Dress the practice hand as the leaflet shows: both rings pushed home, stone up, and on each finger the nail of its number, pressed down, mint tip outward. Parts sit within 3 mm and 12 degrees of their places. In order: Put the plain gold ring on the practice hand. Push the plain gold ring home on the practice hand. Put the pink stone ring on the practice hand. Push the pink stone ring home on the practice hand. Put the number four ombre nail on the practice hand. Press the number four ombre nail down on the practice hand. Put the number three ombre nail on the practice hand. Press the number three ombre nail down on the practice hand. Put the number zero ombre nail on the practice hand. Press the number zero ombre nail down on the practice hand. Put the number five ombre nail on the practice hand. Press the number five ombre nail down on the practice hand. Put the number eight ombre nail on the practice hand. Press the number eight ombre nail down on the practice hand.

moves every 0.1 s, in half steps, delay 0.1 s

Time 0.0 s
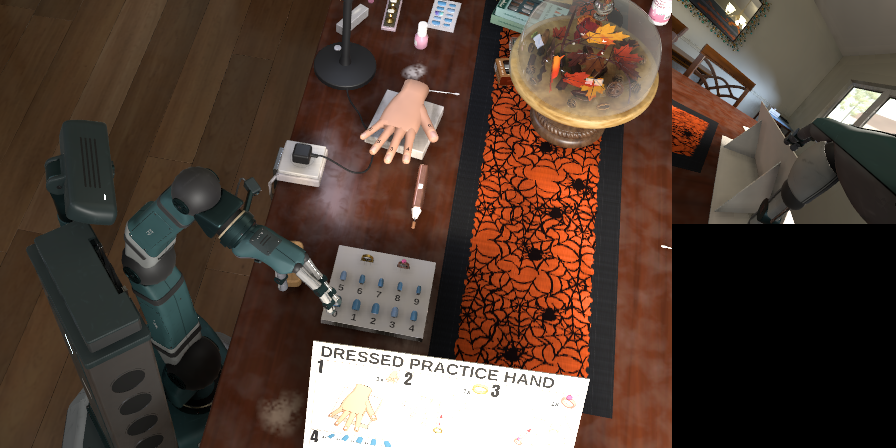C554 R496837460541588475569453446096t515488623i521606624m504606625e422886507

hold
B497500503
B488500511
B477500523
B465499534
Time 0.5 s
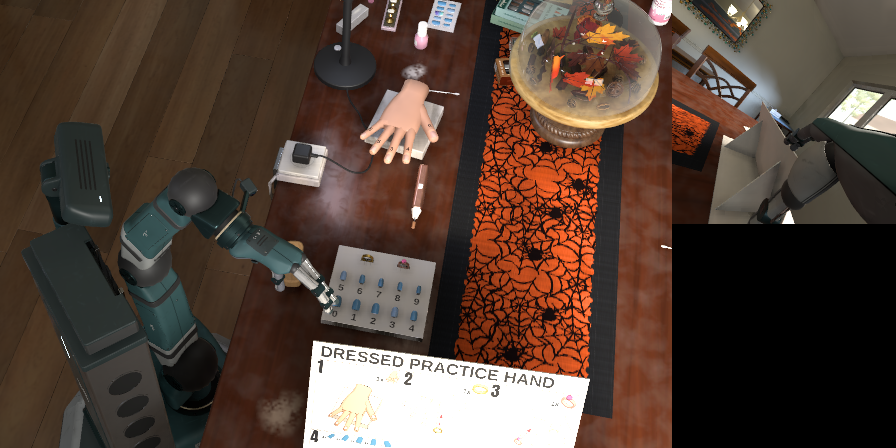C554 R492837460542588477572453449096t515488623i521606624m504606625e418886504

B455498544
B447498552
R500500502 B441497557
B436496562
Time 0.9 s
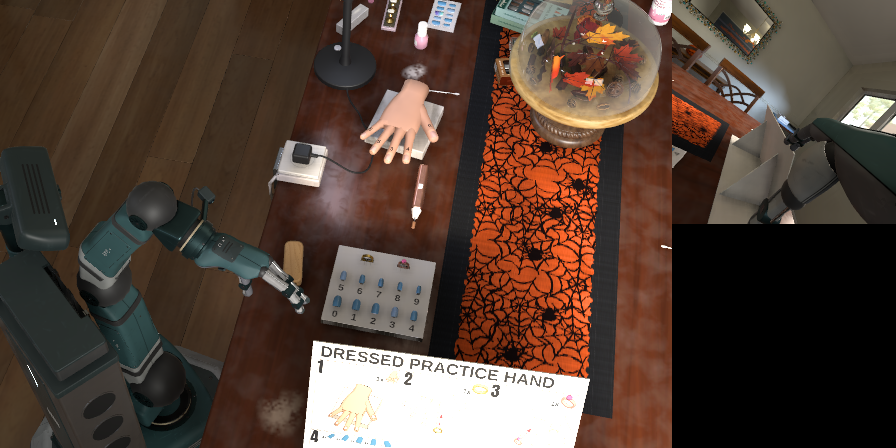C554 R476837458545588484579453461096t515488623i521606624m504606625e398886491

B434496563
R502500500 B434496562
B436496560
B441497556
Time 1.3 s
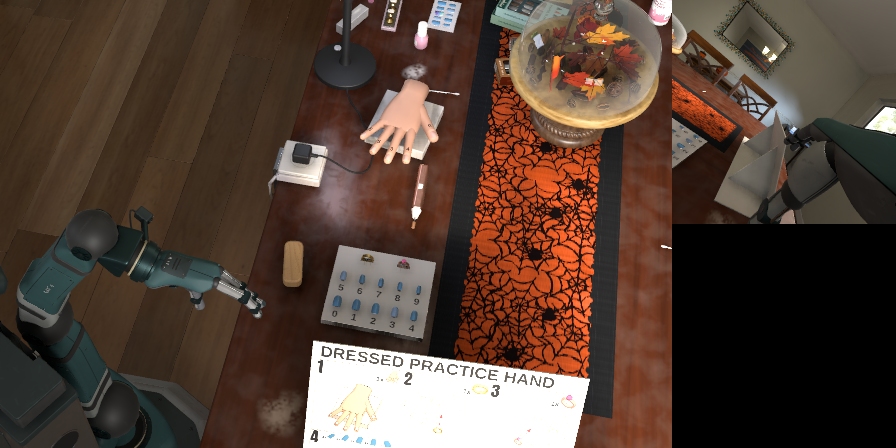C554 R461837452547588492584452475096t515488623i521606624m504606625e375886469

B448497549
B456498542
B465499532
B477499521
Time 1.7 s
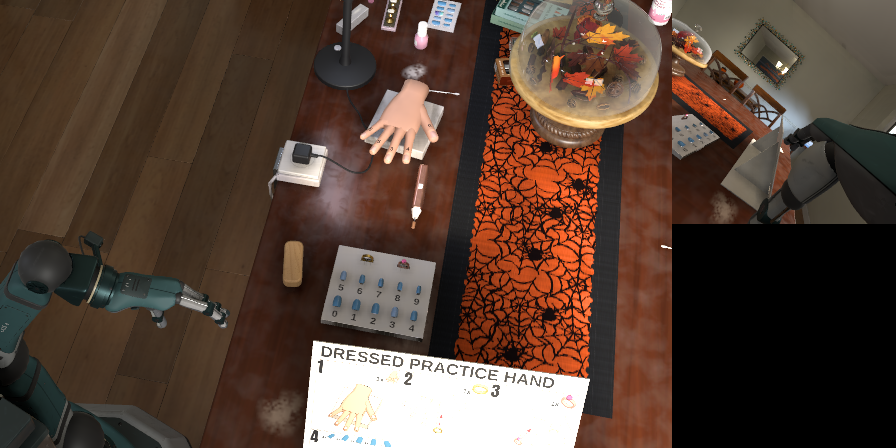C554 R449837445548588498587452486096t515488623i521606624m504606625e362886452

R502500500 B489499511
hold
hold
hold
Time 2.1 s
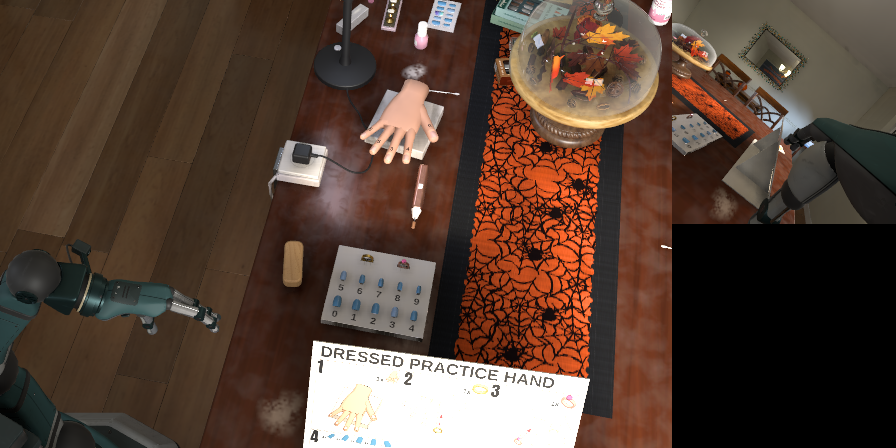C554 R448837445548588499587453487096t515488623i521606624m504606625e361886449

B500500500
R500498500
R500492500e500492500
R500486500e498486500
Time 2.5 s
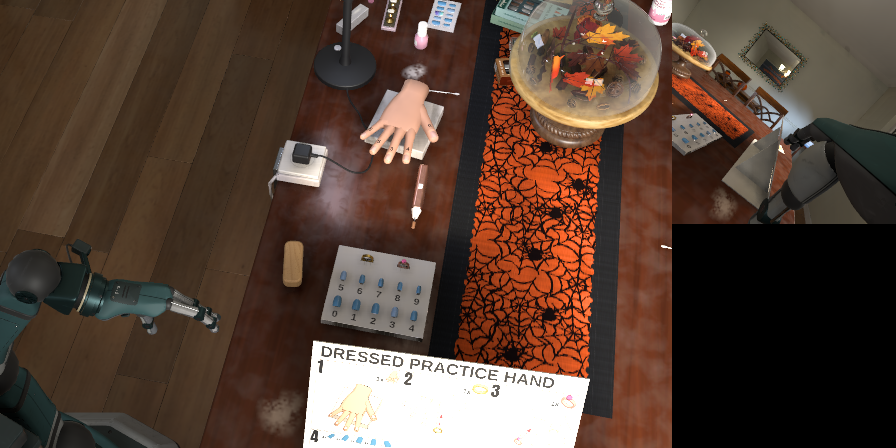C554 R448836445548588499587453487096t515488623i521606624m504606625e361885449

R500480500e498478500
R500474500e498472500
R500466500e498466500
R500460500e500460500
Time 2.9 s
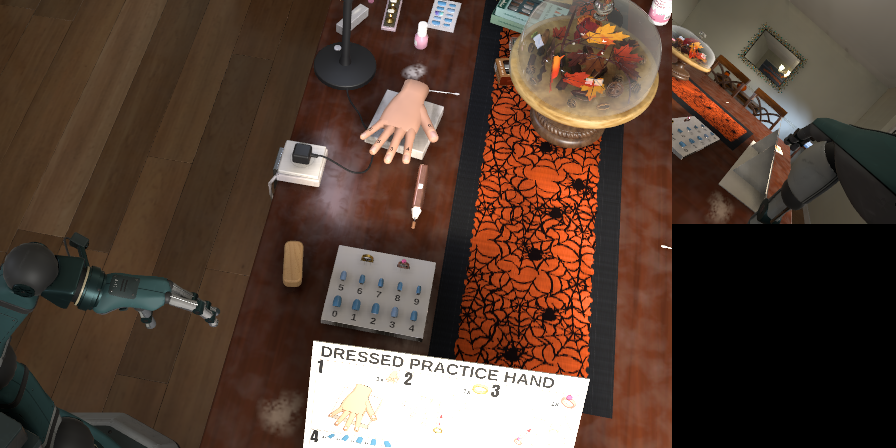C554 R448829445548588499587452487096t515488623i521606624m504606625e361880449

R502456500e504458499
R502450500e512456500
R500450500e512456498
R500454500e508458499
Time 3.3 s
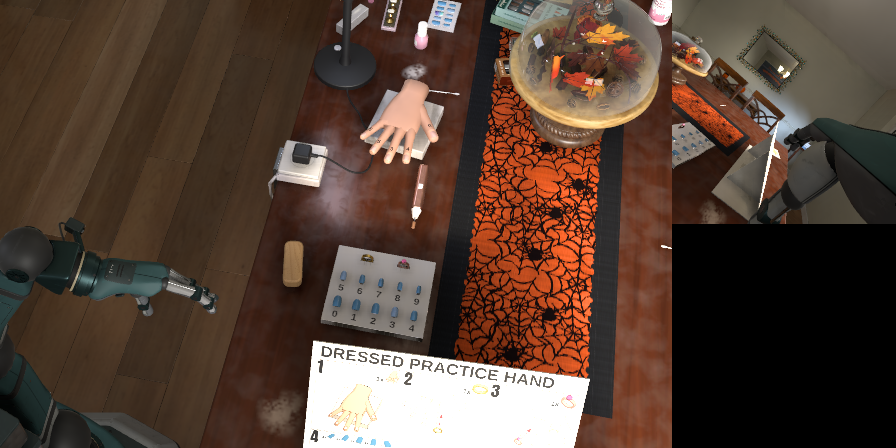C554 R448820445548588499587453487096t515488623i521606624m504606625e363870449

R500458500e500460500
R500456500e502458500
R500456500e500458500
R500458500e500458500
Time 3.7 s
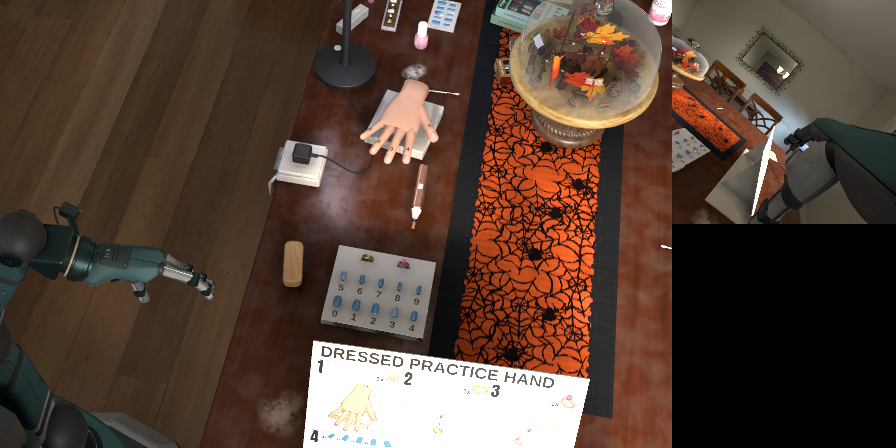C554 R448810445548588499587453487096t515488623i521606624m504606625e364861449

R500460500e496460499
R500458500e498458500
R500456500e500456500
R500458500e498458500
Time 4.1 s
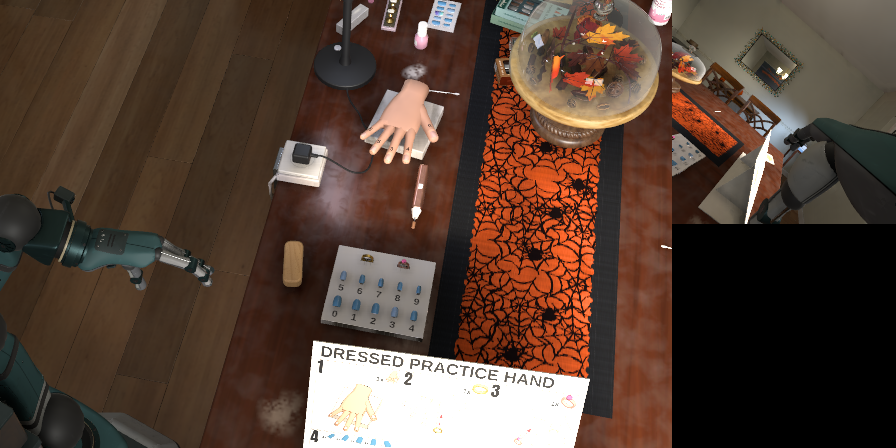C554 R448801445548588499587453487096t515488623i521606624m504606625e364852449

R500460500e496458499
R500458500e500458500
R500458500e500458500
R502460500e498458500
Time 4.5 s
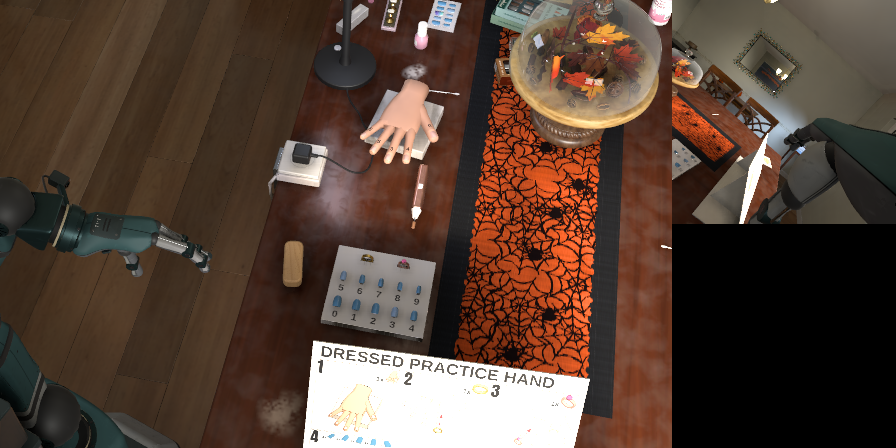C554 R448793445548588499587453487096t515488623i521606624m504606625e364843449

R500456500e502458500
R500456500e502458500
R500460500e498458500
R500460500e496460499
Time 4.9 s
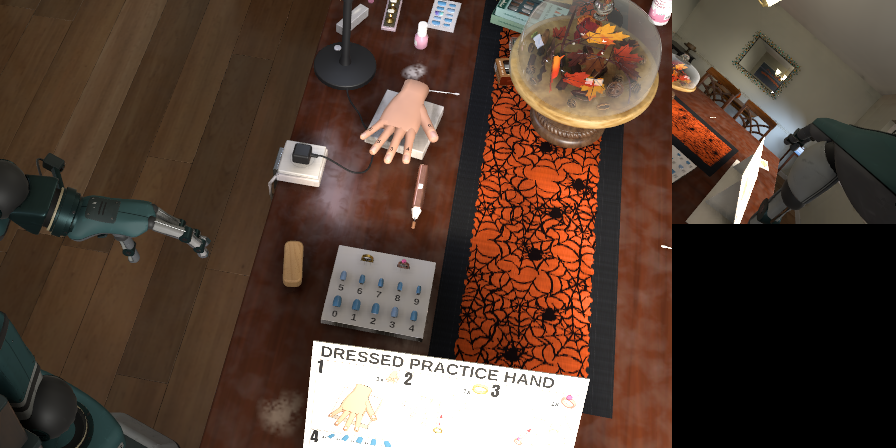C554 R448784445548588499587453487096t515488623i521606624m504606625e364834449

R500460500e496460499
R502456500e502458500
R500458500e500458500
R500458500e502458500
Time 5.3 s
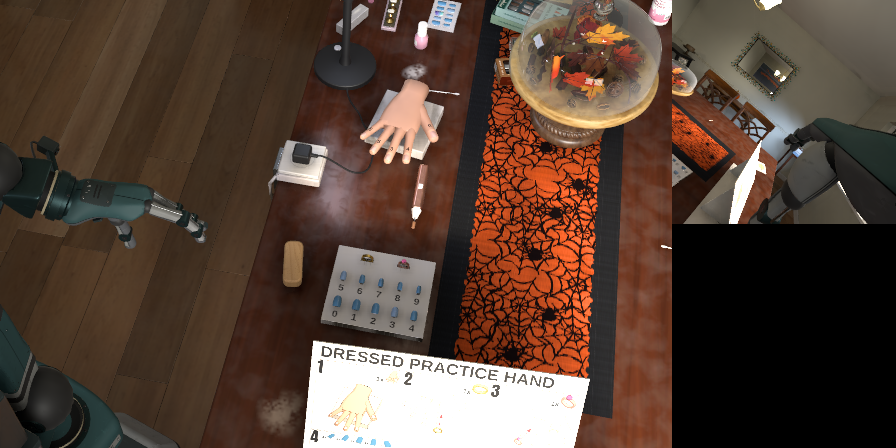C554 R448774445548588499587453487096t515488623i521606624m504606625e364825449

R500458500e500460500
R502458500e500458500
R500460500e494458501
R500456500e500458500
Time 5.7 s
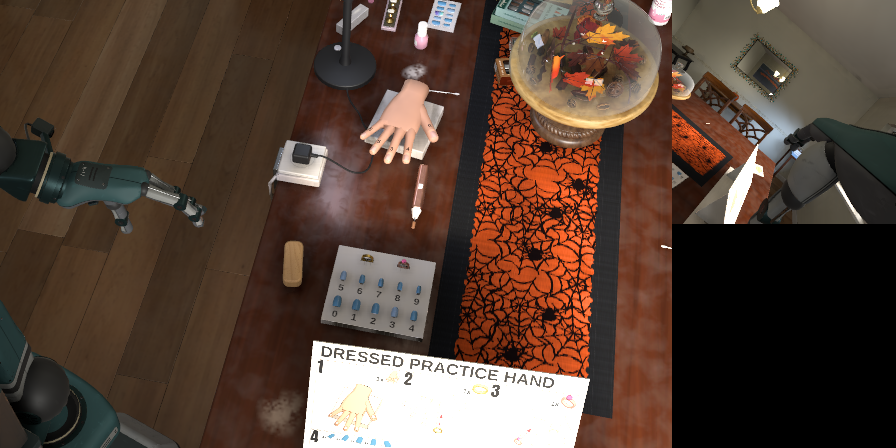C554 R448765445548588499587453487096t515488623i521606624m504606625e363816449

R500456500e502458500
R500458500e498458500
R500458500e498458500
R500458500e500458500
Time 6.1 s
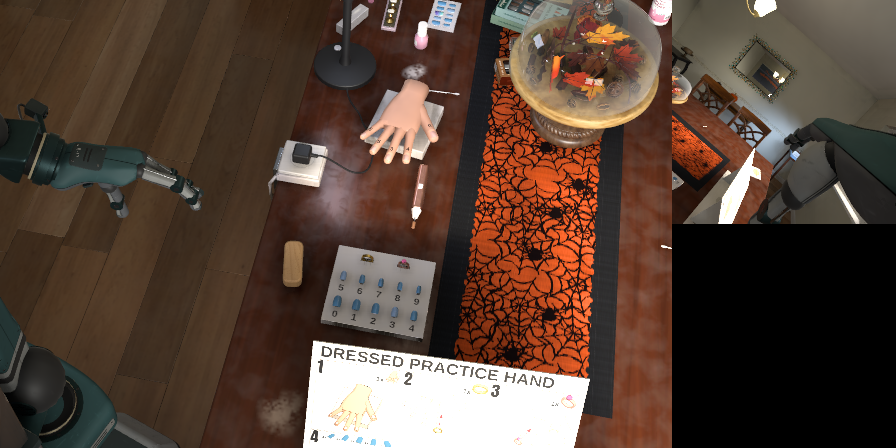C554 R448756445548588499587452487096t515488623i521606624m504606625e363807449

R502458500e500458500
R500458500e498458500
R500460500e496458499
R500458500e500458500
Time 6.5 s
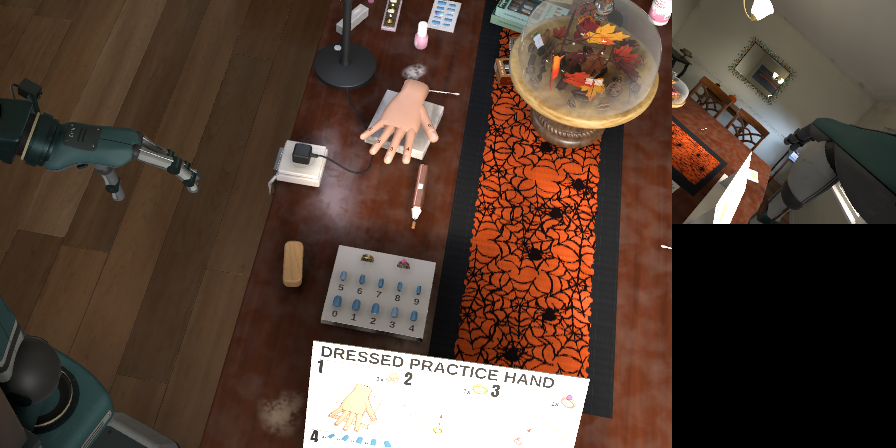C554 R448746445548588499587453487096t515488623i521606624m504606625e363797449

R500458500e498458500
R500462500e490460501
R500470500e480462501
R498476500e486470502
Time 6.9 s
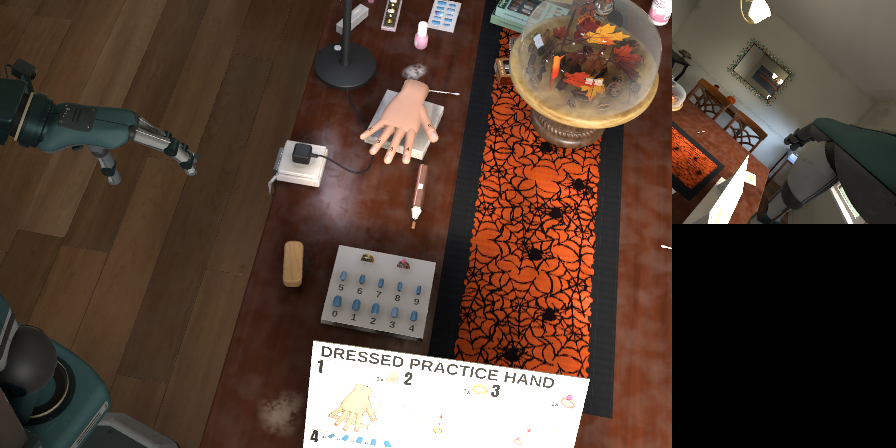C554 R448739445548588499587453487096t515488623i521606624m504606625e361789449

R500482500e496482499
R500490500e502492500
hold
R500498500
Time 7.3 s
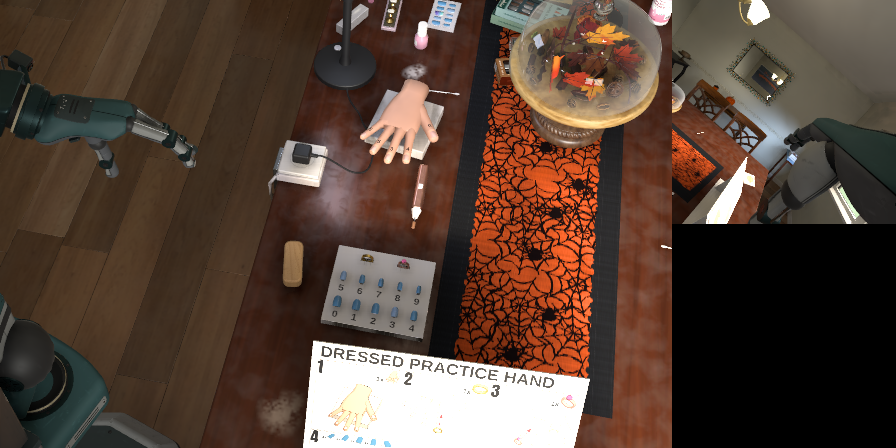C554 R448737445548588499587453487096t515488623i521606624m504606625e360786449

hold
hold
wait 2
Ri499500500m500490500
Ri497500500m500466493
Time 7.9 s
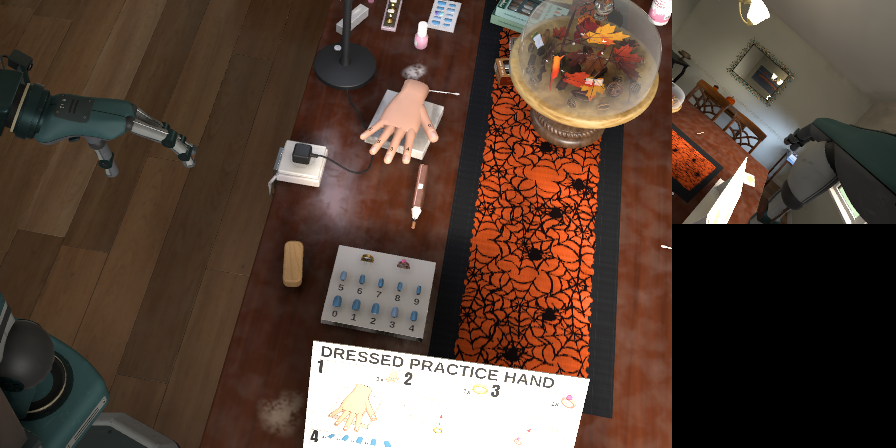C554 R448737445548588499587453487096t515488623i521606624m504605625e361786449

Ri495500500m501445471
Ri495500500m502449457
Rm502471460
hold
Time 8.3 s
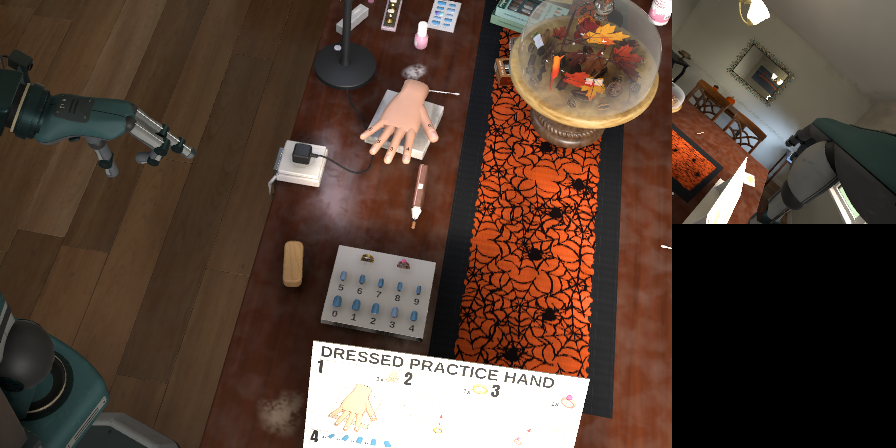C554 R448737445548588499587452487072t515488623i516605624m506546586e361786449

Rm500497492
Rm500499494
hold
hold
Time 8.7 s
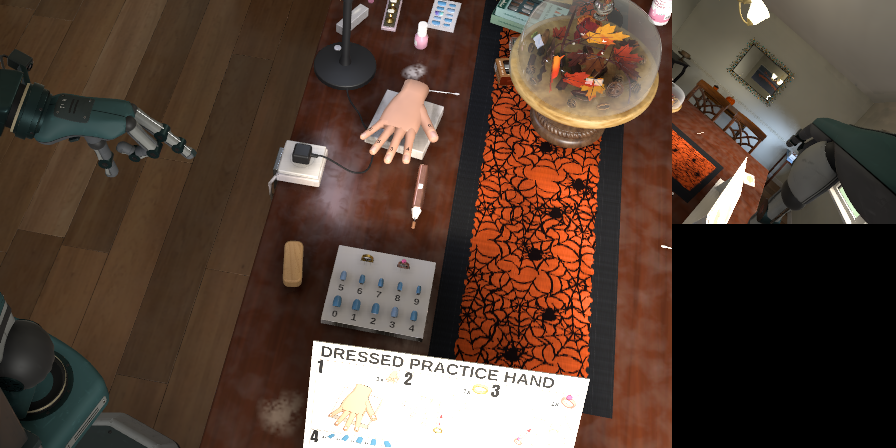C554 R448737445548588499587452487072t515488623i515605624m506543575e361786449

hold
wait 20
R517514492504504503500t500507502i500488502
R537530481509510507500t500512501i500483498
R555546471511514510500t500511501i500484497
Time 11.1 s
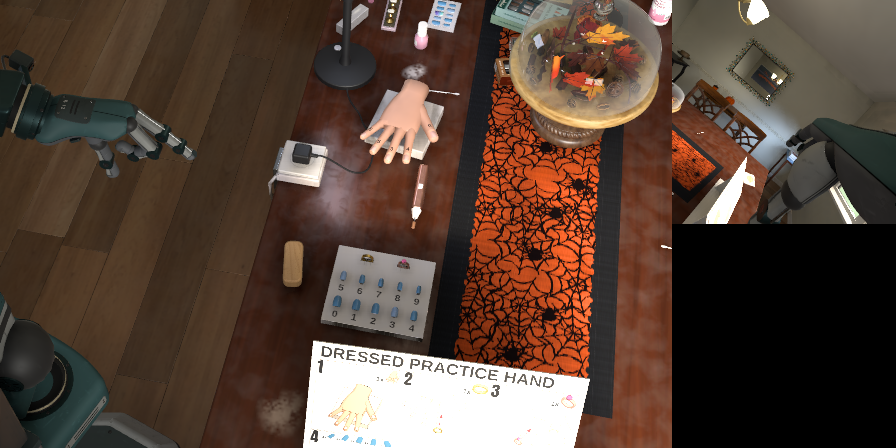C554 R450739444547589499587454484066t515490624i515599625m506543574e361786449

R562554462512518512500t500511499i500488488
R565558457514520512500t500509495i501488485
R567560451517522510500t500511488i501489487
R566562445515522510500t500512483i501490493
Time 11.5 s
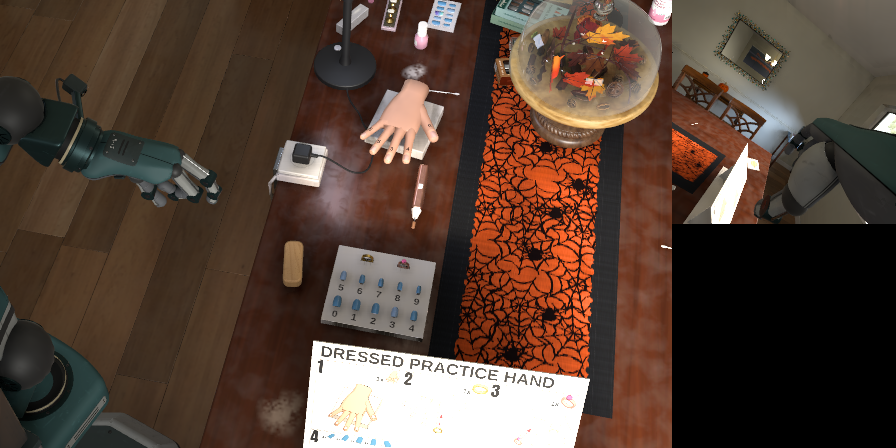C554 R463751436539592503588464468041t516506622i516579612m506543574e366785450

R563560442514522512500t501510486i501492498
R561560440514522512500t501511492
R559558438515522510500t499501499i500498499
R556558435515522508500t500507498i501493497m500500498
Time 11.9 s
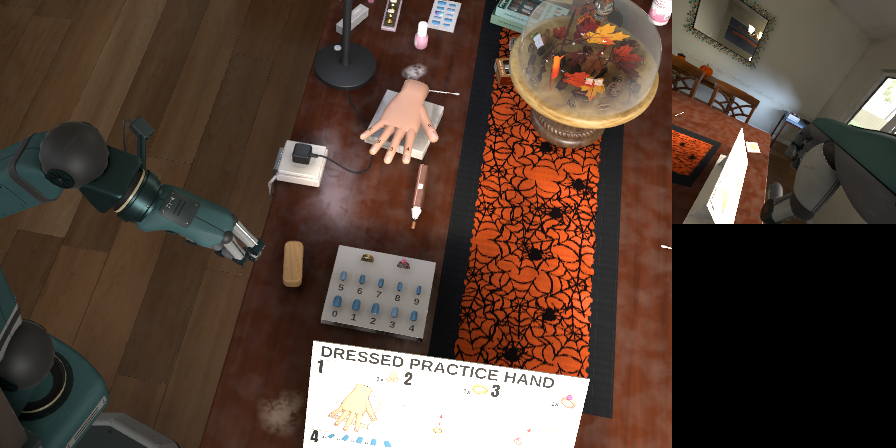C554 R477764424532594509584476451023t517519607i517570608m506543574e375784448

R554560431515522508500t500503499i500499500m500500501
R552560429515522510500t501504499i500501501m500500501
R549558426515522510500t501503500
R547556426513522508500t500503499i500497499m500500499
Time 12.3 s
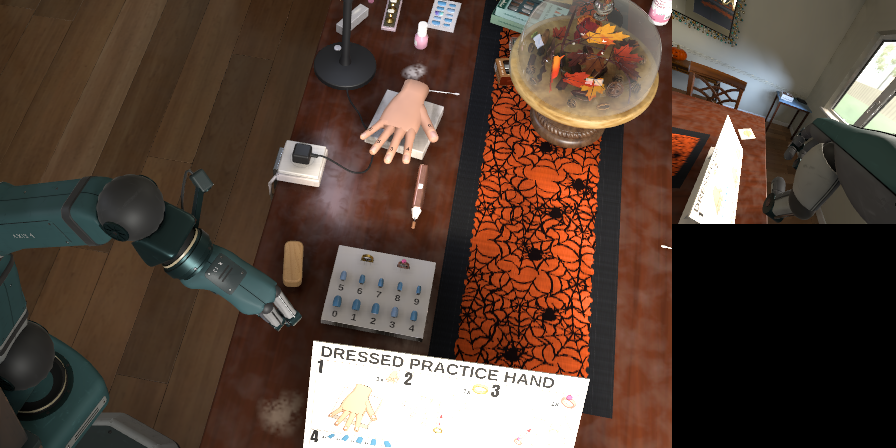C554 R488777410527595515576489436018t517523606i517569607m506543574e386785444

R543556425513522506500t500501500i500501500m500501500
R537552426513522506500
R532548432511520508500m500500501
R527542439509516505500
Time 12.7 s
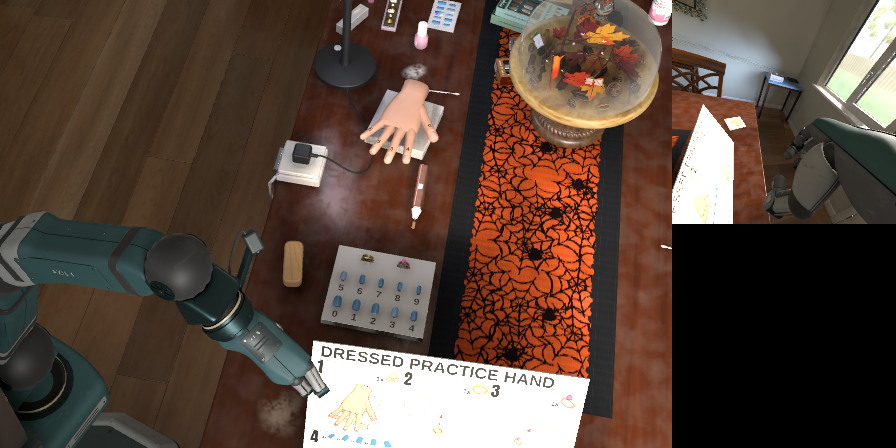C554 R497788395524595521565500424017t517525606i517570607m506544574e397787437

R521536448507514505500
R514528458506512503500i500499500
R511522465506510503500
R505510480
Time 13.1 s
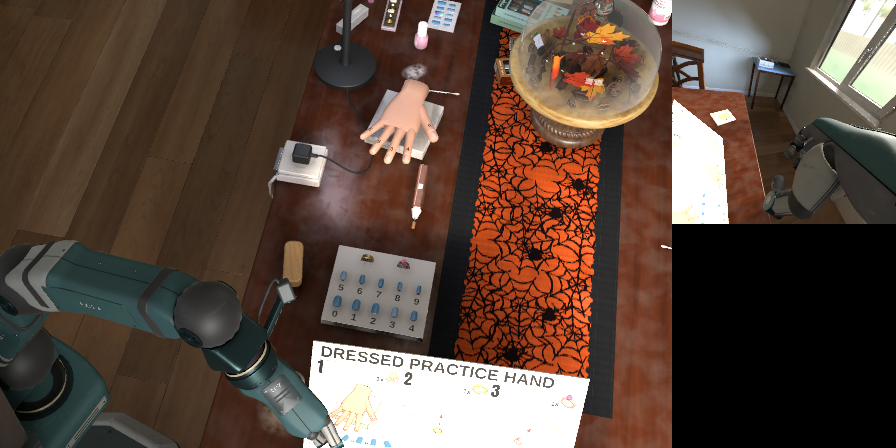C554 R502796386523594524557507418017t517524606i517570607m506543575e404790432

hold
hold
R500500500
R502504498498498500500
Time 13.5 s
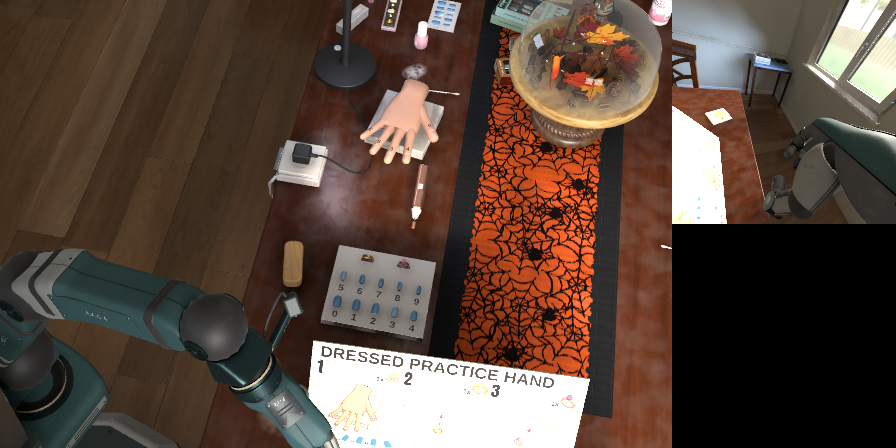C554 R502796384523594525556508417017t517524606i517569607m506543575e404790432

R503514496495492503500
R505524495491486505500
R509538491487480506500
R512546490485476508500
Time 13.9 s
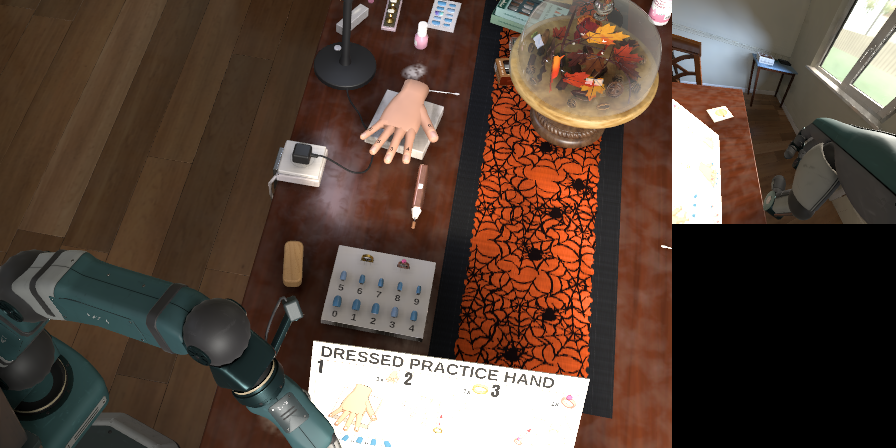C554 R503802383518596521563505422017t517524606i517569607m506543575e404790432

R512550488482474510500
R512552488482472510500
R510550489482474510500
R510546489483476508500
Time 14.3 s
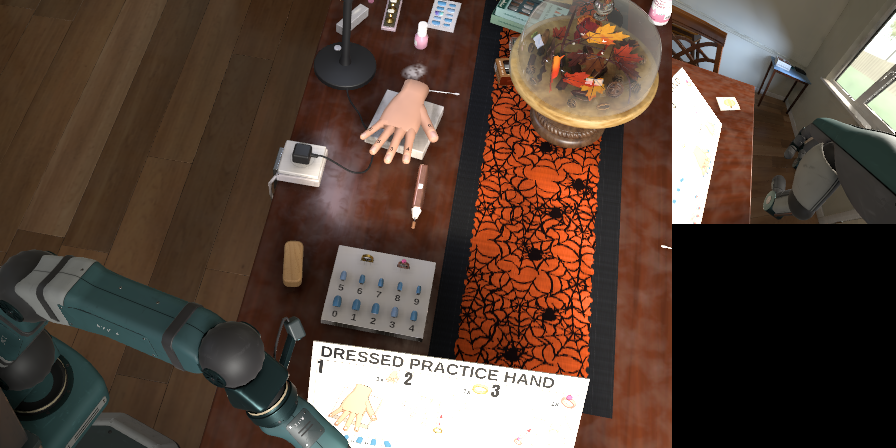C554 R505812380508599512575501434017t517524606i517569607m506543575e404790432

R510540489485478508500
R507534491489482507500
R505528495491486505500
R505520497494488503500
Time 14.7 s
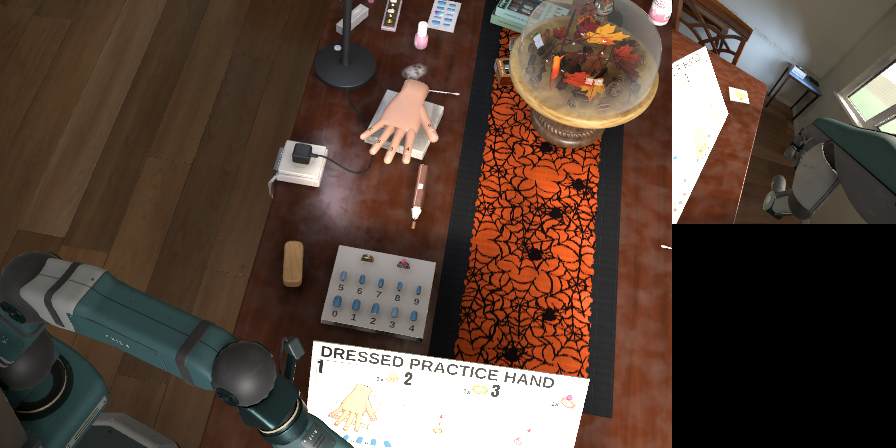C554 R507820378502600503584500446017t517524606i517569607m506543575e405791432

R502510498495494503500
hold
R500500500500500500500
hold
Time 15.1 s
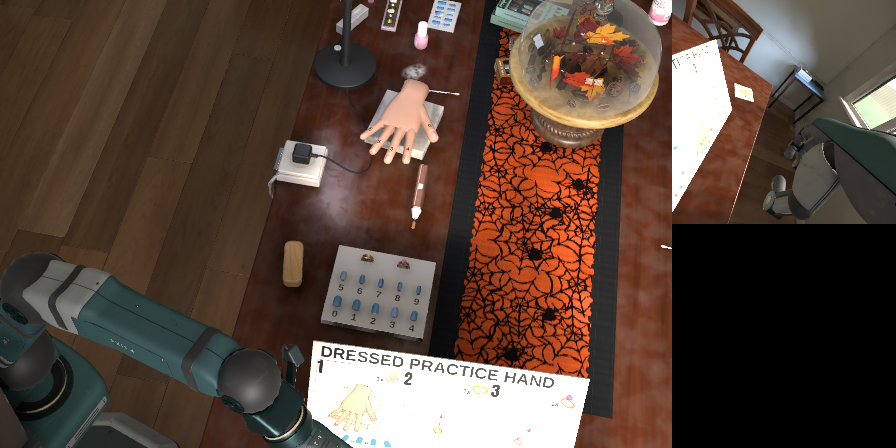C554 R507822377500600500587500450017t517524606i517569607m506543575e405791431

R500500500 B500500501
B500500509
B500500525
R500500502 B500500542
B500500555
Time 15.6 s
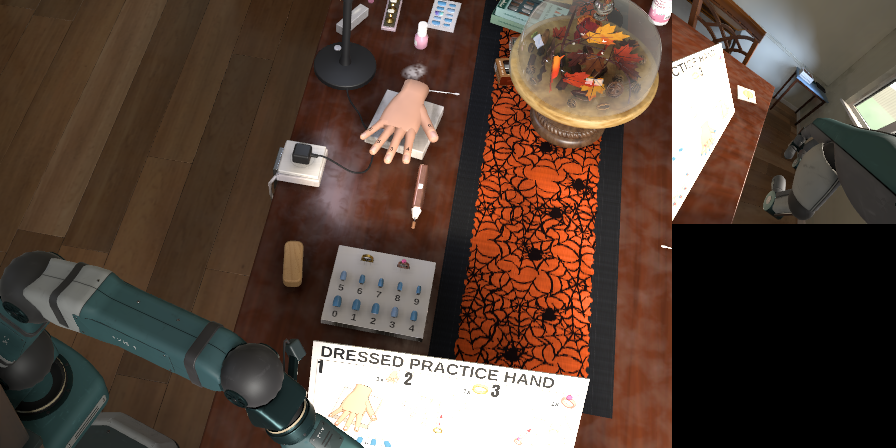C554 R511822387500600500590500456017t517524606i517569607m506543575e405791434

R500500502 B500500564
B500500567
B500500564
B500500555
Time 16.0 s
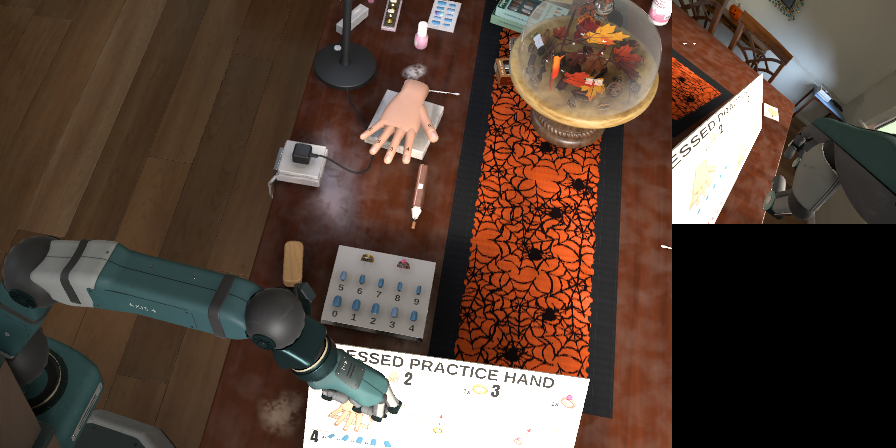C554 R517822414500600500597500474017t517524606i517569607m506543575e405791441

B500500543
B500500527
R500500498 B501500510
B507500500
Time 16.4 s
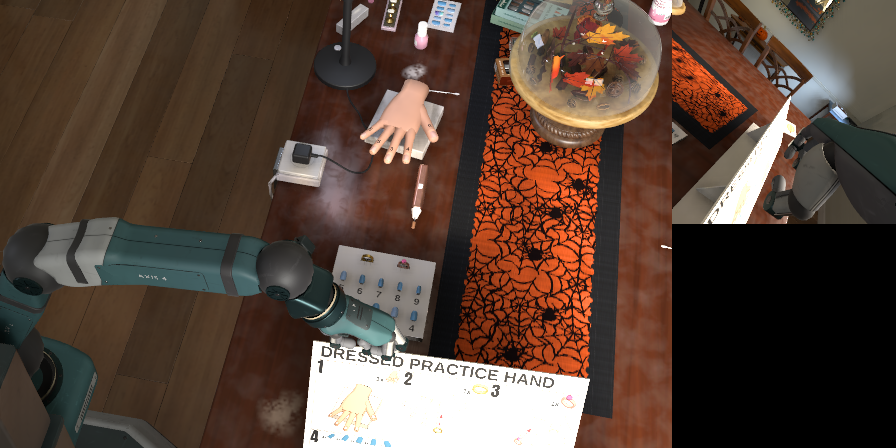C554 R518822427500600500598500482017t517524606i517569607m506543575e404791444

B517500498
B527500499
B537500500
B546500500
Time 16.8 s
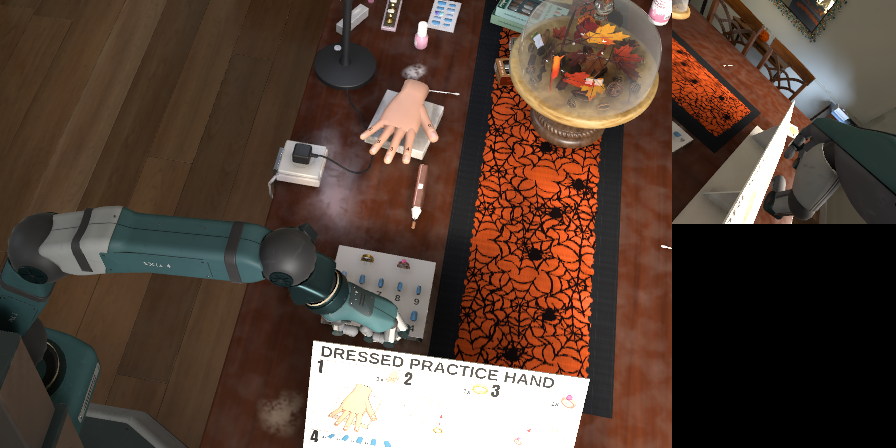C554 R520822437500600500598500482017t517524606i517569607m506543575e406791454

B554500500
B559500500
B564500500
B567500500
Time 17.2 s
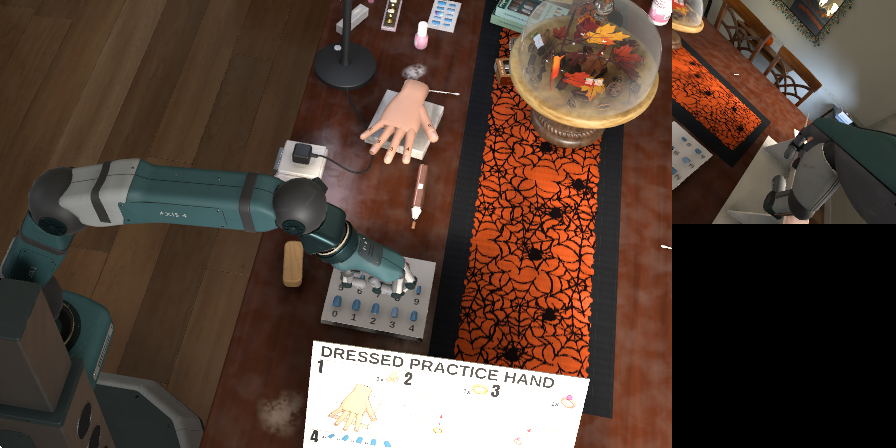C554 R524822462500600500598500482017t517524606i517569607m506543575e410791479

B569500500
B568500500
B566500500
B561500500
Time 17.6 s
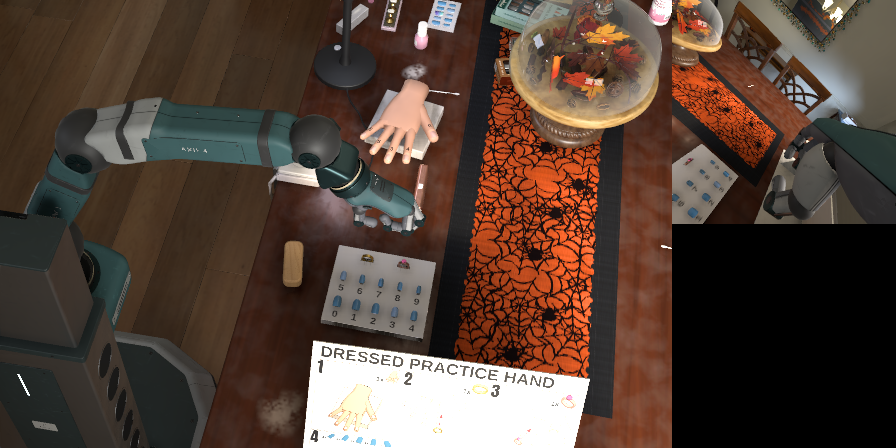C554 R528822488500600500598500482017t517524606i517569607m506543575e415791507

B556500500
B549500500
B542500500
B532500500
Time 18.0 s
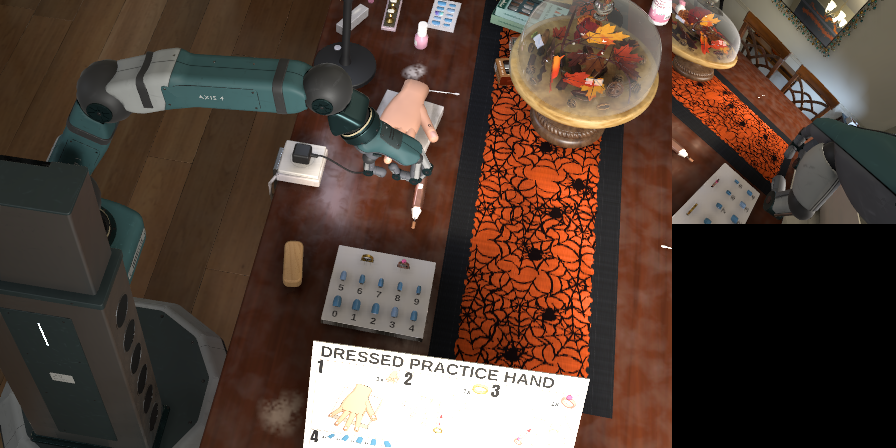C554 R532822510500600500598500482017t517524606i517569607m506543575e418791529

B522500500
B511500500
hold
hold
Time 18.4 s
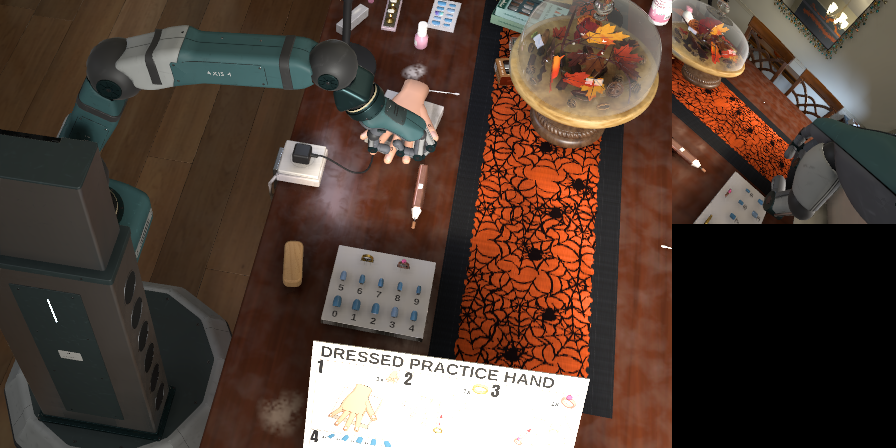C554 R533822518500600500598500482017t517524606i517569607m506543575e419791535

hold
hold
hold
R500504500
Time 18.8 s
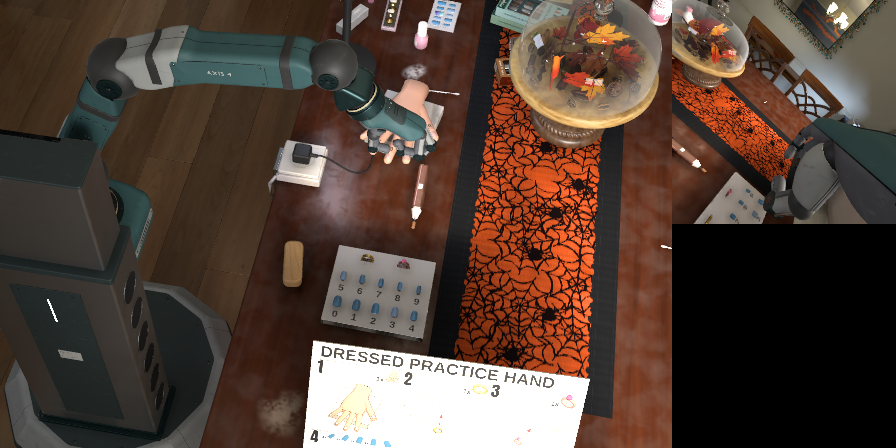C554 R533822518500600500598500482017t517524606i517569607m506543575e419791535

R500526498
R501552496
R501578494500502500500
R501596492
